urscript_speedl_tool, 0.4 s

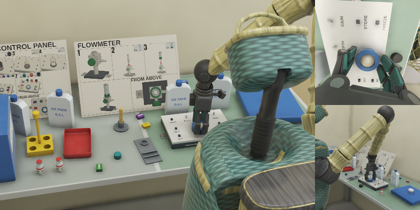R 204 1045 1402, 0 100 0, -1 0 -100, 67. Camera 1109, 2 57 82, 100 -4 0

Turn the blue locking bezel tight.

speedl(in_tool([-0.005, 0.002, 0.004, -0.01, 0.00, -0.61]), a=5)
rq_move(102)
